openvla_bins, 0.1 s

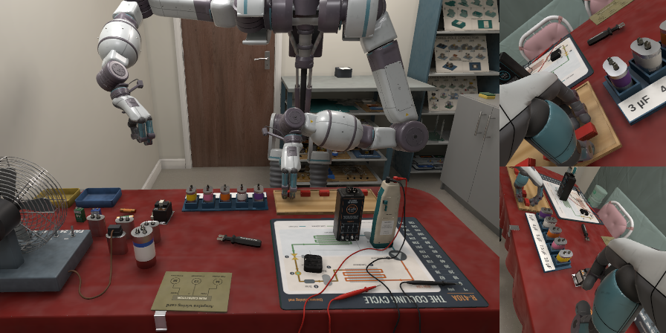R -375 -79 1224, 0 92 38, 70 27 -66, 10, tips 24 37 133, 26 80 136, 8 54 93. L 134 86 1251, 0 92 40, -2 -40 92, 29, tips 22 -34 153, 34 -83 155, 9 -83 155. Base. Camera 600, -1 -92 -39

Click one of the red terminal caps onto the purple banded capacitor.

128 128 128 128 128 128 21 128 128 128 128 128 128 128 128 128 128 128 128 128 128 128 40 128 128 128 128 129 128 128 129 128 128 128 128
